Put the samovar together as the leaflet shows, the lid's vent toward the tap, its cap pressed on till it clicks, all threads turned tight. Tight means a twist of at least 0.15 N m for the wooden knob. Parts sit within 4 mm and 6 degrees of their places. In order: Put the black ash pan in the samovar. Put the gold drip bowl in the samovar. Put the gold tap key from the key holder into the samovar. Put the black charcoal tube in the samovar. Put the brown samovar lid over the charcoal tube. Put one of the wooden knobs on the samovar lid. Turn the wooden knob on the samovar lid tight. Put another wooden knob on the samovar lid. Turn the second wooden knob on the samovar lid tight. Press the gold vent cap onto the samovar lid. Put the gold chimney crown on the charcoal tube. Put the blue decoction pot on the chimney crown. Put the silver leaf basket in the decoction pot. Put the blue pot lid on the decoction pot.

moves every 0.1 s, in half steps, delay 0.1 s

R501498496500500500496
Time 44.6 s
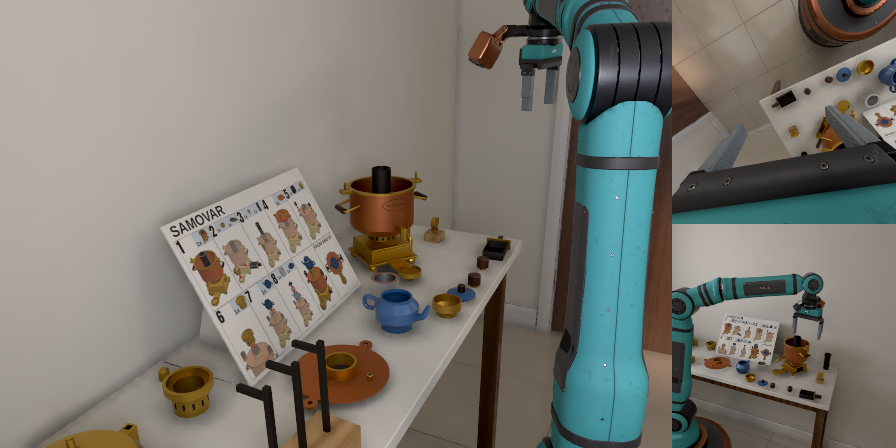C519 R606550570500600500435500424110

R500506500500504500500
R498518506497510497489
R498542516493522494500
R497568526491534489489
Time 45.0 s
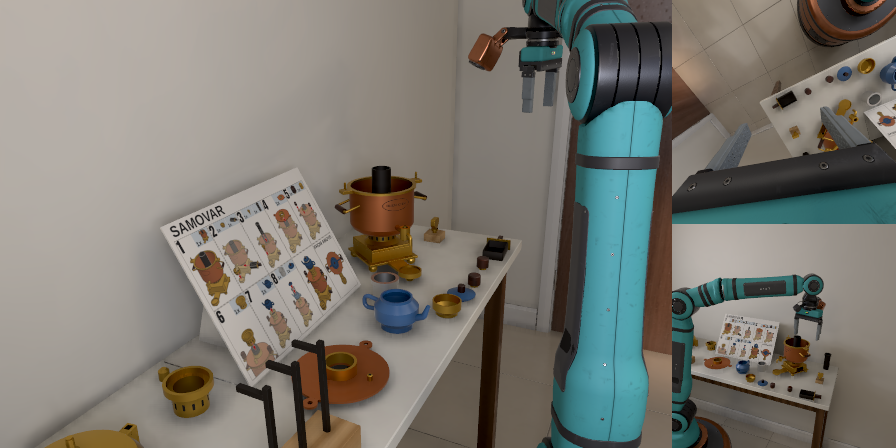C519 R606552571501600498431500427097

R496596536487546488500
R494616544483556487488
R493630548479564486500
R490636551477568487488
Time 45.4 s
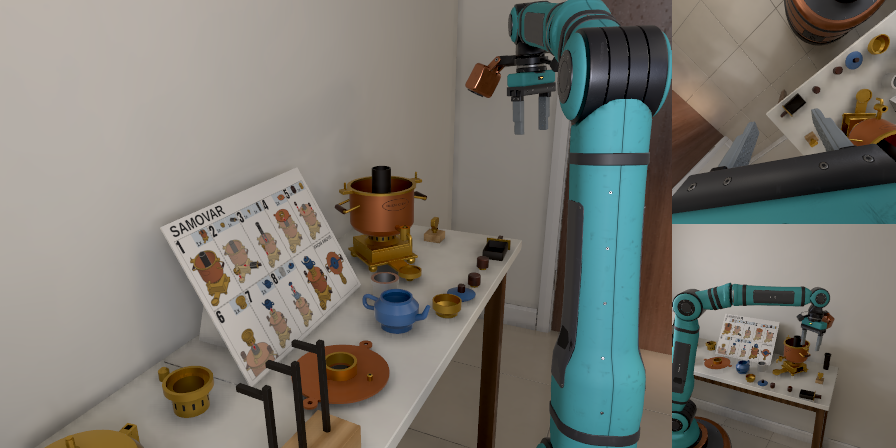C519 R605570578506599488413499450074

R488638551474568489500
R488636551473568493488
R486638550472568494500
R486638552474568497488
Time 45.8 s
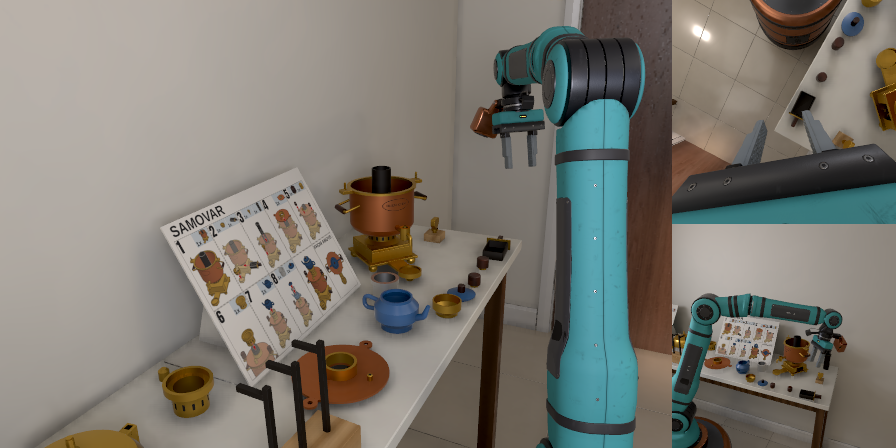C519 R603593587503596471401500487050

R483638553473568501500
R483636553474566503493
R484628550476560506500
R484616541480552505500
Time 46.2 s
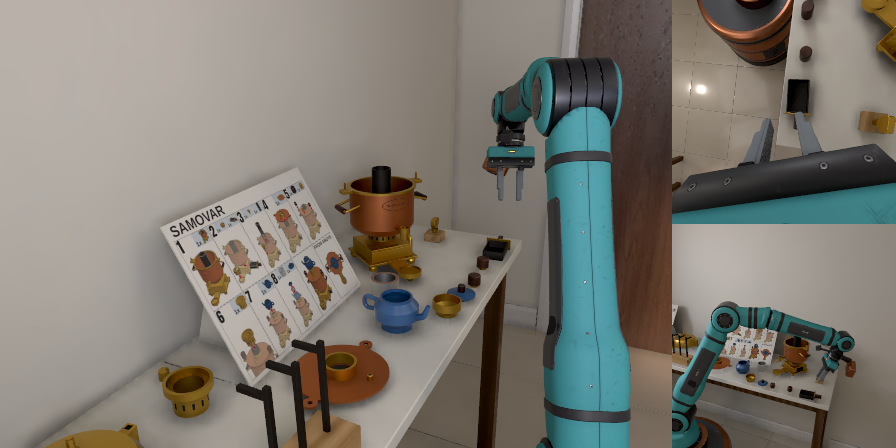C519 R600618597487589457404500529031

R488594530486538505500
R491570516493524504500
R496544507
R500522500
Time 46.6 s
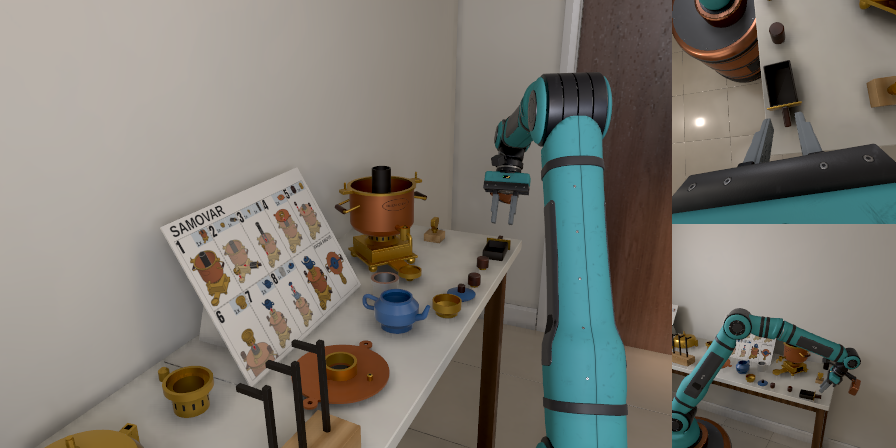C519 R599630600479587455409500542031

hold
hold
R501498498
hold
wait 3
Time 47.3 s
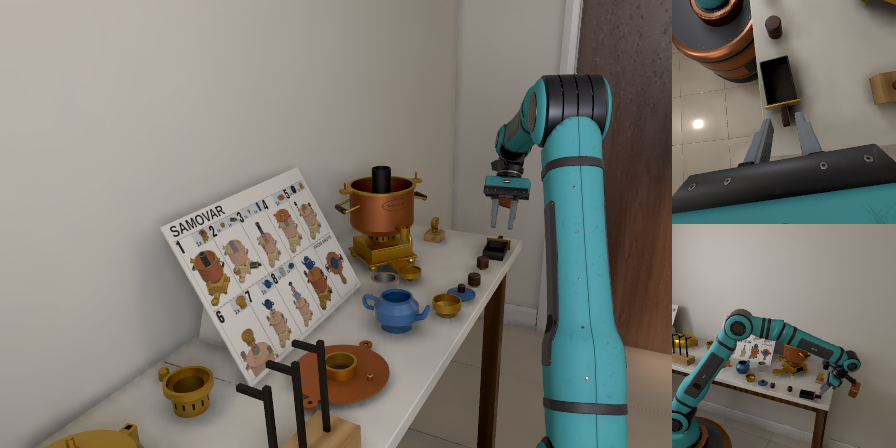C519 R599631600479587455409500542031

R501494496
hold
R499494496
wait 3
R501498498
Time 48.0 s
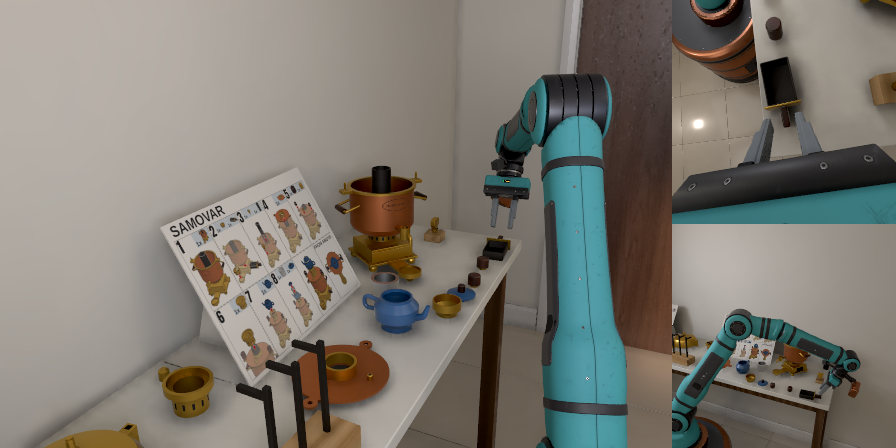C519 R599631600479587455409500542031

R501510498
R501522498
R501538498498500499500
R501544498
R501540498
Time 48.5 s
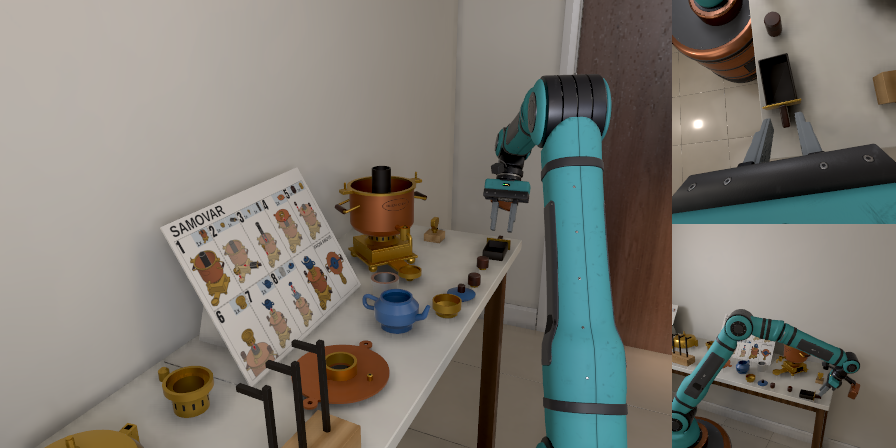C519 R599635600479586454409500542031

R499530498
hold
hold
R501500498
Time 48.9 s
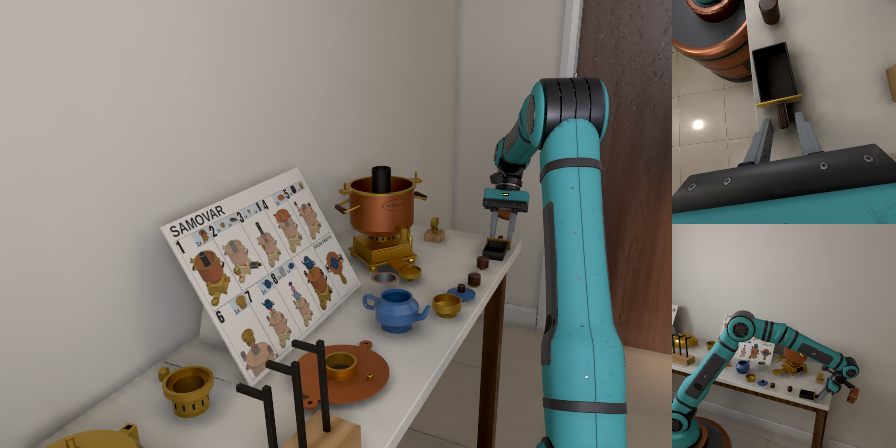C519 R599640600479586454409500542031

R501498498502500501469
hold
hold
hold
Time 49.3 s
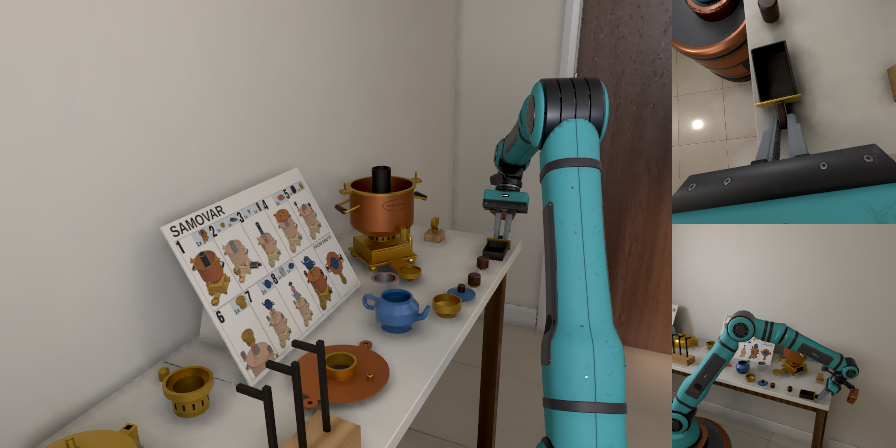C519 R599640600479586454409500542011

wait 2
R501482498
R496466499500504500500
R478450498500516500500
R452446499500530500500
R419458500500550500500
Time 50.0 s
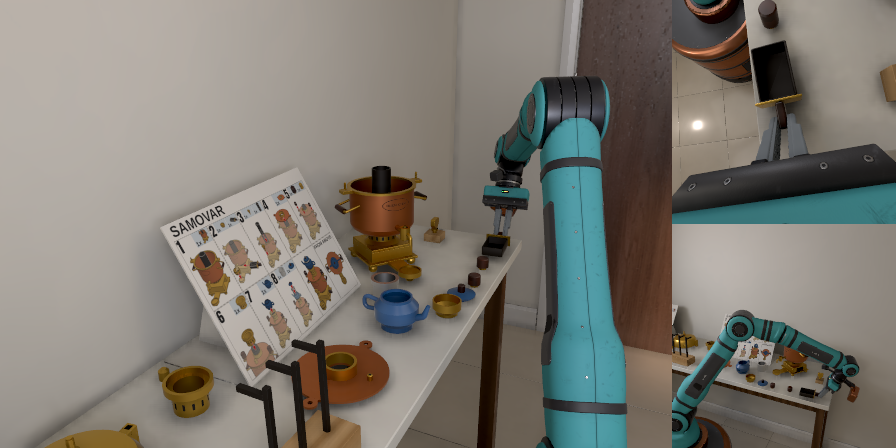C519 R597636600477587455411500546011

R393474504500564500500
R377488503499576502500
R372492504499578502500
R382496501499570502500
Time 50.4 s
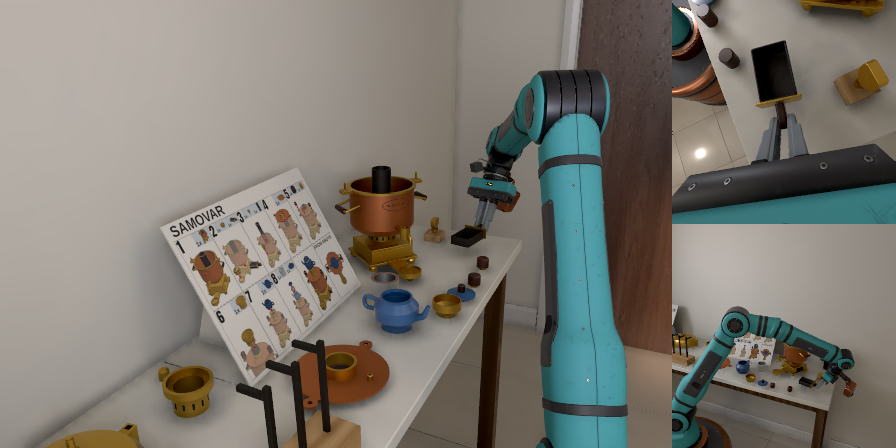C519 R578632601462587468437501578011

R393502497501558502500
R419508494501538502500
R442510490
R467506491500508500500
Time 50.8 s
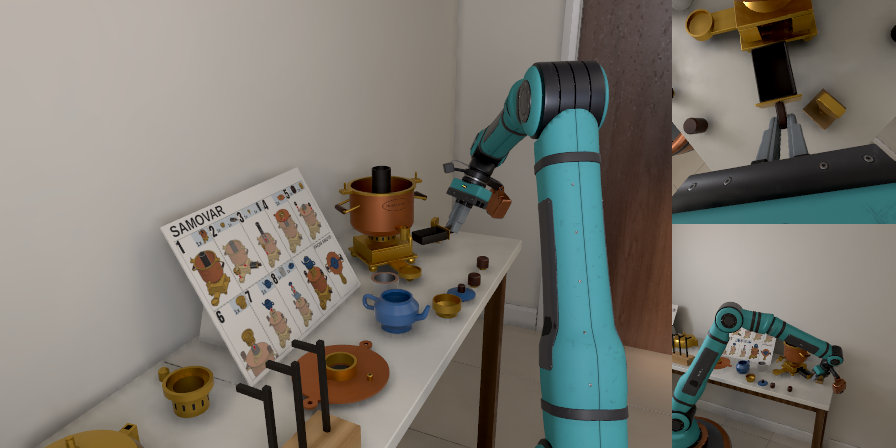C519 R563633601454586480459500591011

hold
hold
R499498498
hold
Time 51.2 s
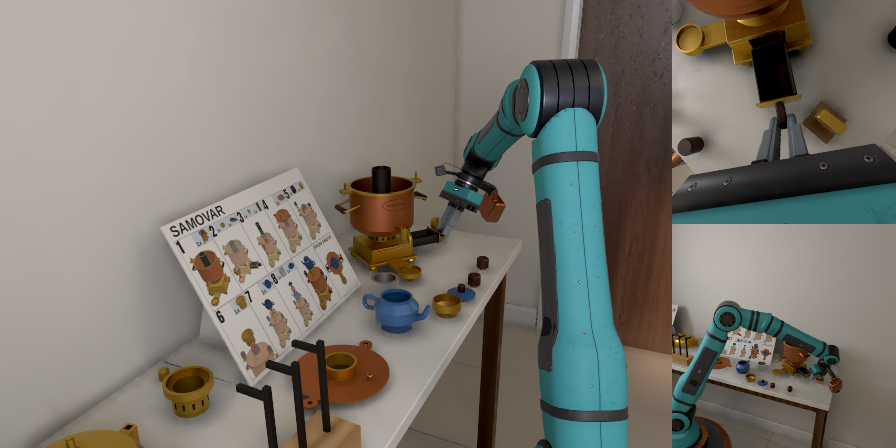C519 R561634600454587480460500592011

R499498498
hold
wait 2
R495498495
R489500493502500501500
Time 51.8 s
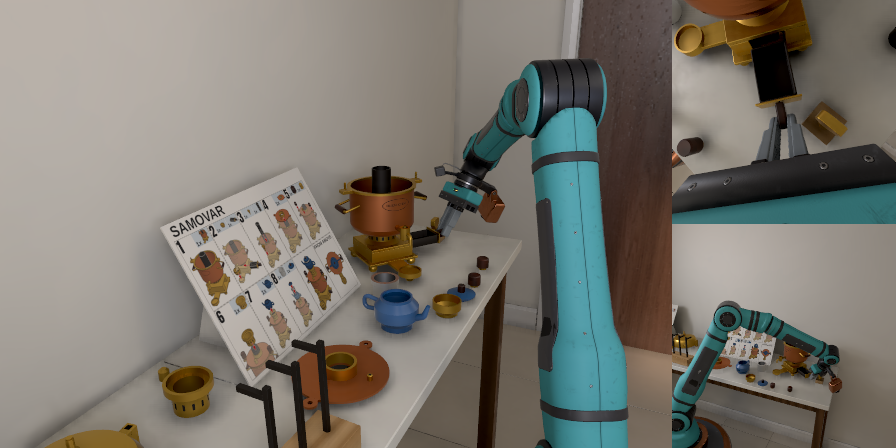C519 R561634600454587480460500592011

R482500491
R477498487
R471496486
R467496483
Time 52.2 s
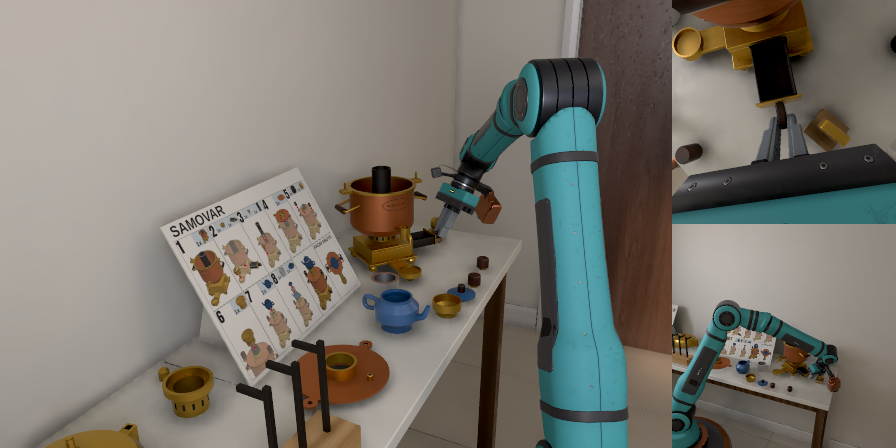C519 R556635598454587480460500592011

R462496481
R460496481
R464496482
R473498486
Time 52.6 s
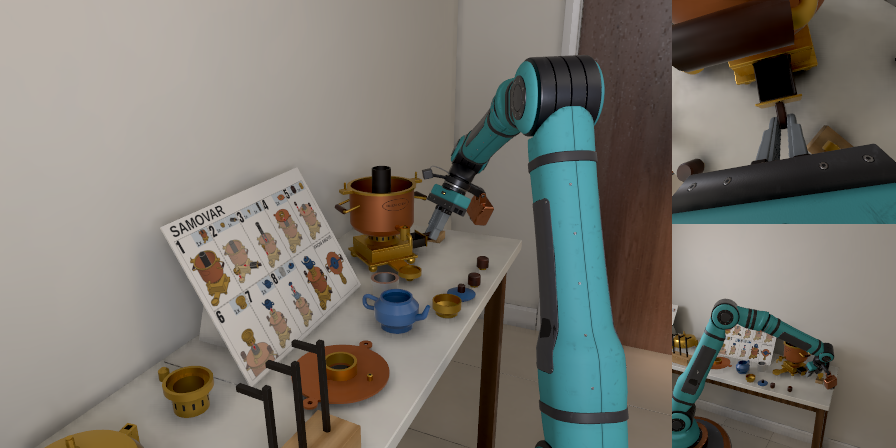C519 R551634596454587481460500592011

R484498491
R491498495
hold
hold
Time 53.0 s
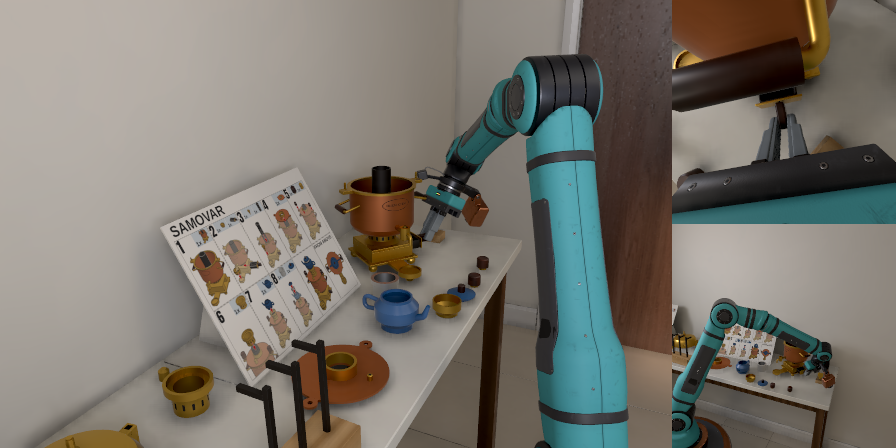C519 R549635595454587480460500592011

hold
R501498498500500500511
hold
hold
hold
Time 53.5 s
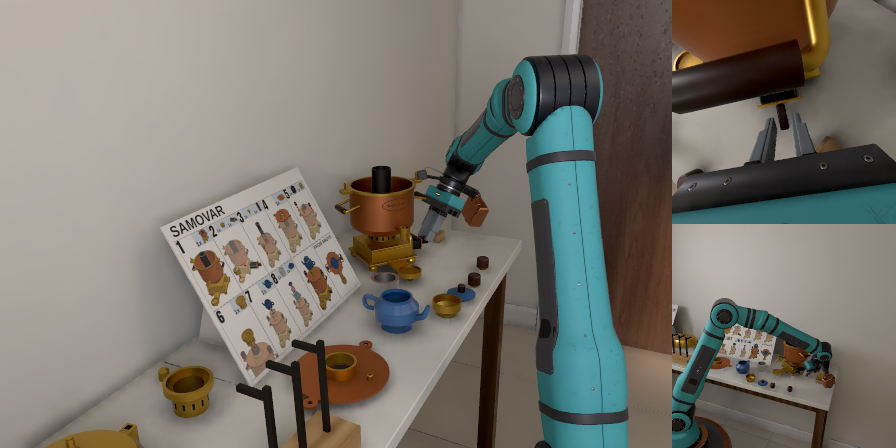C519 R549635595454587480460500592022

R504496499
R513496504
R525498509494498498500
R534502512483496493500
R534506512476494489500
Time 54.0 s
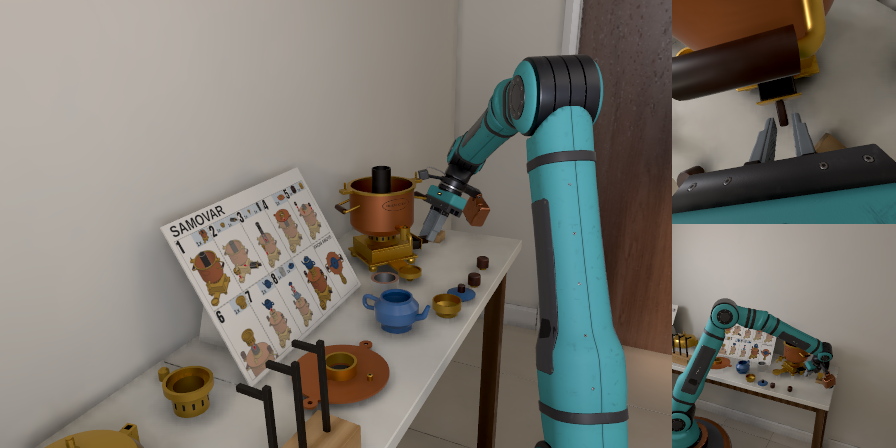C519 R552635596455586478460503591022

R528506510474494489500
R517504505479494492500
hold
R504498499
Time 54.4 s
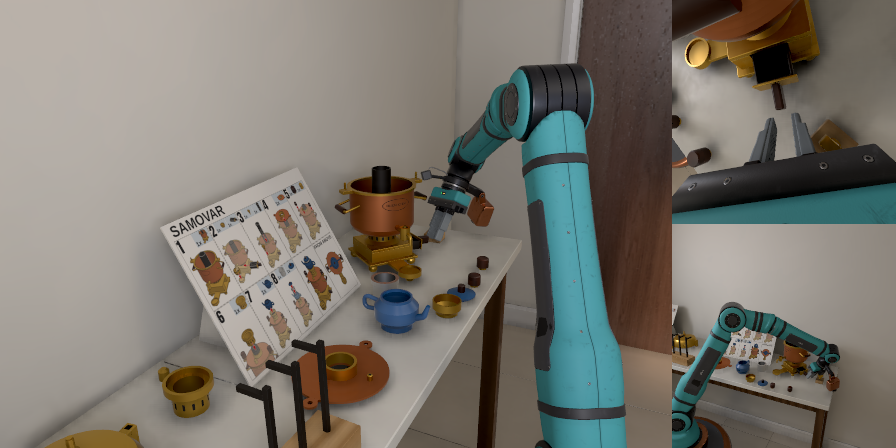C519 R555636598460585466457516589022

hold
R501496498501500498478
hold
hold
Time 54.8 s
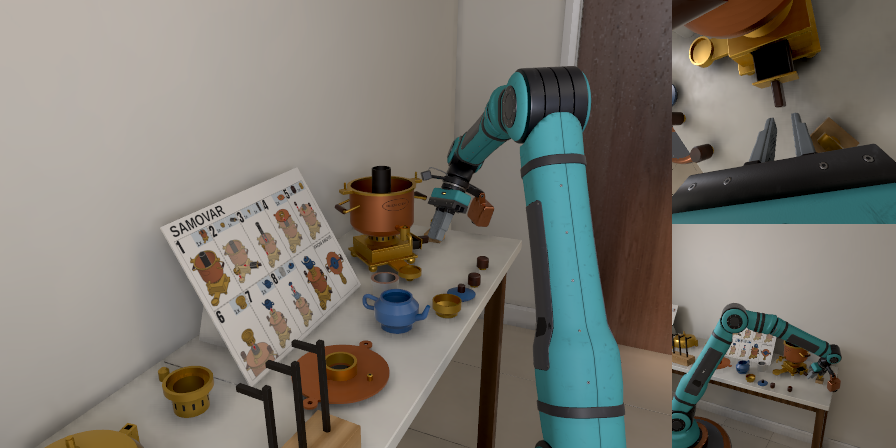C519 R556636598461585465457517589009

hold
R495498495
R486498490
R475496487
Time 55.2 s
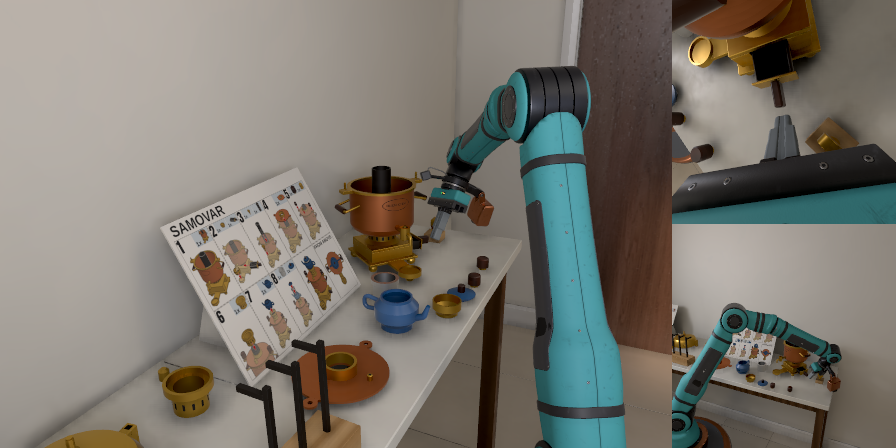C519 R555636598461585465457517589000

R467494483
R465492484
R464492482
R465492484
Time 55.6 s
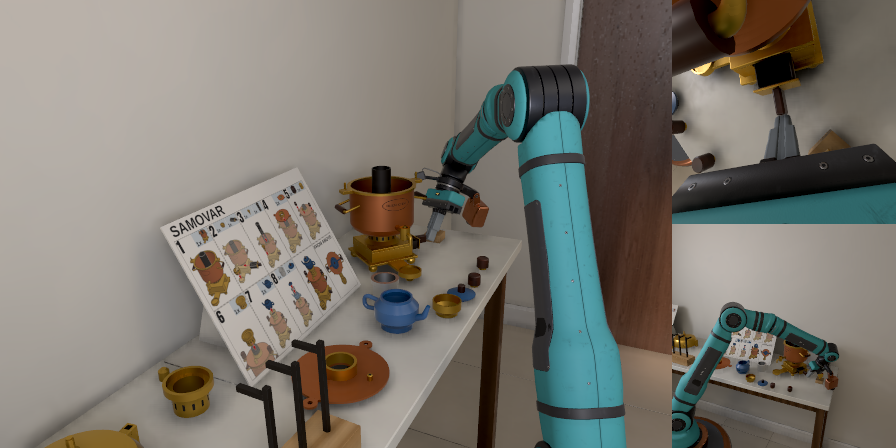C519 R550636595461585465457517589000

R469494485
R475494487
R480496488
R486496490
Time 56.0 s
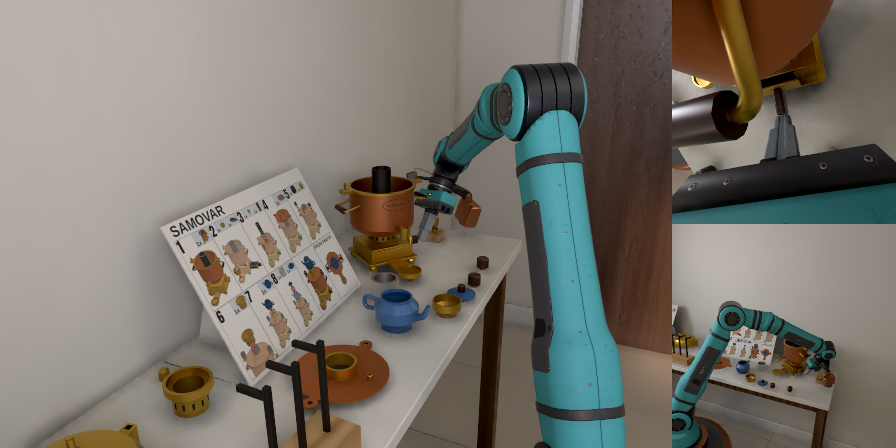C519 R545635593461585465457517589000

hold
hold
R499496498
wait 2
R515492504
